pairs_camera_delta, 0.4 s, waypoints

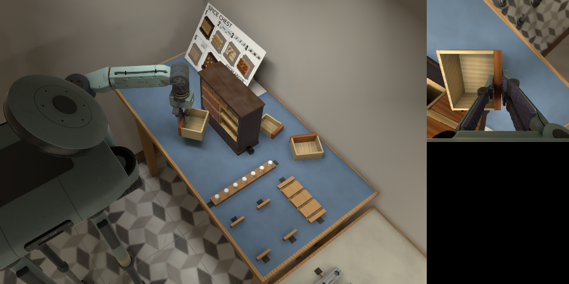R -121 -98 1560, -1 57 82, -97 -21 14, 12. Base. Camera 1339, 0 -58 -82

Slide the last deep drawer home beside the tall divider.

position x=+54 y=+68 z=-47 rotation rx=-0.4 ry=-20.9 rz=-30.1 grip=-12 | base forward=+0 left=+0 turn_left=+0.0
